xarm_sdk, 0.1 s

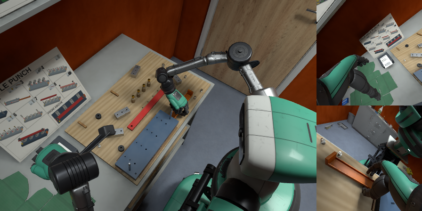R 421 -214 877, -2 -1 -100, -100 2 2, 46, tips 15 16 124, 24 77 126, 6 78 126, -10 41 65, -22 39 59. L 491 338 1221, 0 0 -100, -100 0 0, 96, tips 15 12 123, 21 -106 124, 4 -106 125, -13 -107 122, -28 -104 102. Base. Camera 228 393 1813, 25 -50 -83, -83 -55 8
right.set_servo_cartesian([421.2, -214.0, 876.7, 178.9, -0.3, -91.0])
right.set_gripper_position(411)
right.move_thumb(14.9, 16.0, 124.3)
right.move_index(23.5, 77.1, 125.9)
right.move_middle(6.2, 77.7, 125.6)
right.move_ring(-10.3, 40.9, 64.5)
right.move_little(-22.0, 39.3, 58.6)
left.set_servo_cartesian([491.2, 338.4, 1220.7, -180.0, -0.1, -90.1])
left.set_gripper_position(850)
left.move_thumb(15.1, 12.0, 123.1)
left.move_index(21.1, -105.7, 124.2)
left.move_middle(4.0, -106.2, 125.3)
left.move_ring(-12.5, -106.9, 121.5)
left.move_little(-28.1, -104.4, 102.2)
base.move(0.0, 0.0, 0.0)

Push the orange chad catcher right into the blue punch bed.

right.set_servo_cartesian([421.6, -216.2, 897.3, 178.9, -0.3, -91.0])
right.set_gripper_position(414)
right.move_thumb(15.0, 16.1, 124.3)
right.move_index(23.5, 77.2, 125.9)
right.move_middle(6.1, 77.7, 125.6)
right.move_ring(-10.4, 40.6, 64.6)
right.move_little(-21.6, 39.3, 58.9)
left.set_servo_cartesian([491.2, 338.5, 1220.8, -180.0, -0.1, -90.1])
base.move(0.1, 0.1, 0.0)
